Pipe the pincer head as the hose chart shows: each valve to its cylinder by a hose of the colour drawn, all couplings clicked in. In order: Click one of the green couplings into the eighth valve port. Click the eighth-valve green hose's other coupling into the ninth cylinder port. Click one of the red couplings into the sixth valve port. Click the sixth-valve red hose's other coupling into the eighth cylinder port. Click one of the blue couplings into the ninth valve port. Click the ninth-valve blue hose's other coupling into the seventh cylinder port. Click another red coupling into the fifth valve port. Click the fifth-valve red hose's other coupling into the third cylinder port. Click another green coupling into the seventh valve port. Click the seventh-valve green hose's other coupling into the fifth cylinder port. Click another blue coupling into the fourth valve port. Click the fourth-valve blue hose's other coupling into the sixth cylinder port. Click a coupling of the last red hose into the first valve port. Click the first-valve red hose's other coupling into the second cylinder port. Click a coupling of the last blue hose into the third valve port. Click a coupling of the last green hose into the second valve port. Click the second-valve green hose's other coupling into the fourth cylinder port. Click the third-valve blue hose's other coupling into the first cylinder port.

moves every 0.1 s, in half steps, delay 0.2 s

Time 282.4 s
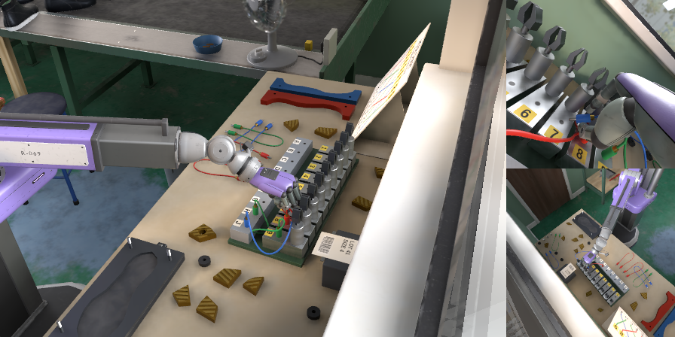C538 R513722495533594488588465467005t515530622i516565623m507535586r491531578l482532570e446683507

Rm499502502
Rt500503500i501497500
Rt500505500i501495499
Rt500505500
Rt500501500i499500500
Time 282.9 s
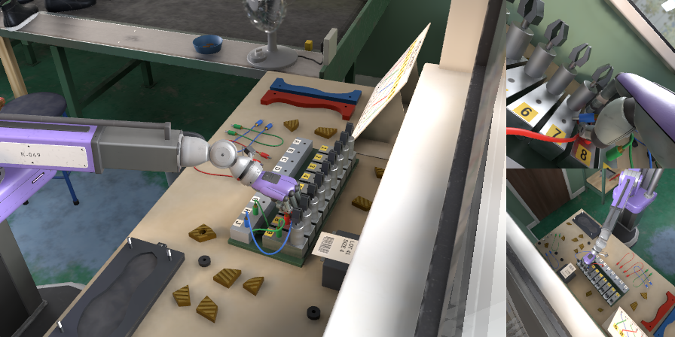C538 R514724495533593488588464467001t515533622i516562622m506534584r491531578l482532570e446684507

Rt500506498i500494499m500502501r500499498l501500499
Rt501512495i501488497m500500498r500499496l501499496
Rt502516493i503483495m500499496l502499496
Rt502517494i503483495m500498496r500499496l502499496
Rm500499496r500499496l502500496
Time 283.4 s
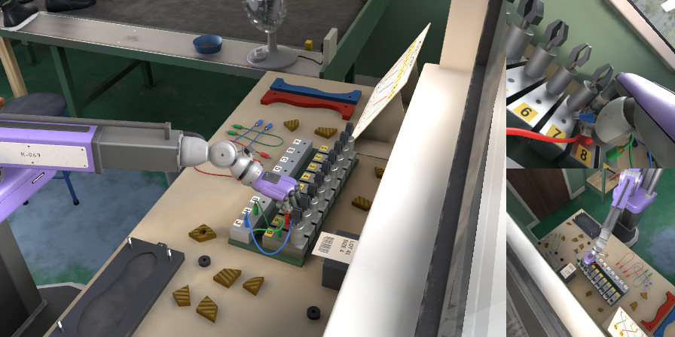C538 R514724495533593488588464467000t515535622i516560622m506534582r491531576l482532568e447684506

Rm501499496r500499496l501499496
Rt502518493i502484495m501499496r500499496l501499496
Rt502520493m500499496r500499496l501499496
hold
Rm500500497r500499496
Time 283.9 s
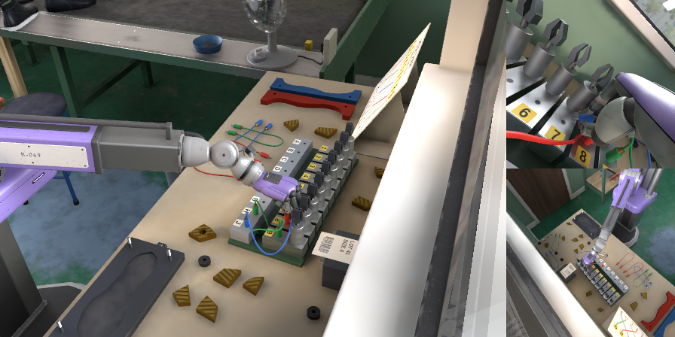C538 R514724494532594488588465467000t515534622i517557621m507531576r492529571l484530561e447684506

hold
Rm500501498r500500496l500501499
hold
R498496499m500501498r500500496l500501499
R494488501
R486478503
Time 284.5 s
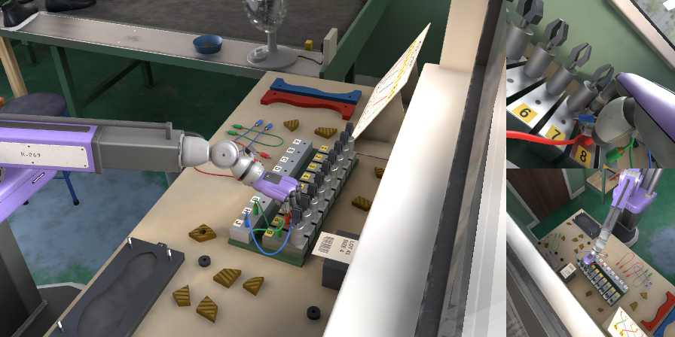C538 R514724495532594488588466467000t514534623i516557621m507532571r492529566l483531557e447683506

R481466506m500500499r500500497
R478462509
R483464514
R488470519
R493482514
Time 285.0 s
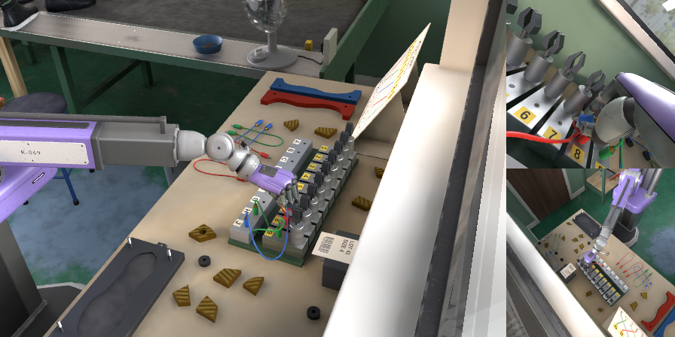C538 R511717497532594488588465467000t514534623i517557621m507532570r492528565l483531556e443678508

hold
hold
hold
hold
hold
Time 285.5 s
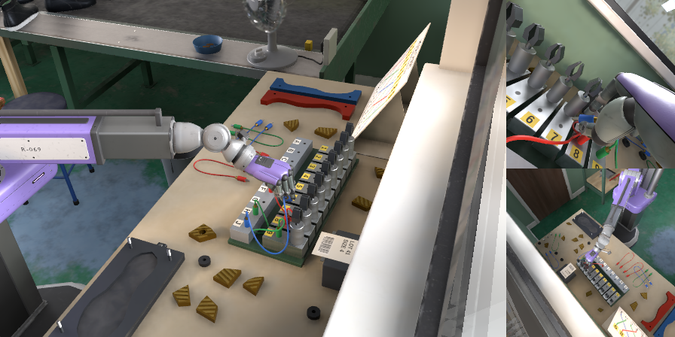C538 R510715499532594488588466467000t514534623i517557621m507532570r492528565l483531556e443676510

hold
hold
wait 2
R498496500488490501500
R497494503476482502500
R497494507470478503500
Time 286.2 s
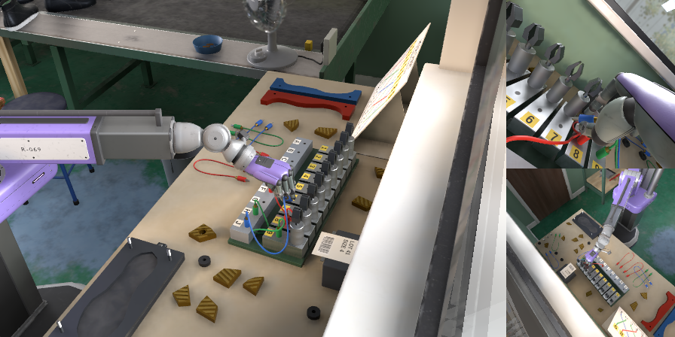C538 R510715499532594486589465470000t514534623i517557621m507532570r492528565l483531556e443676510

R497494507469476501500
R498496509466472502500
R498498511461470501500
R501500512459470501500
R501502512459470501500
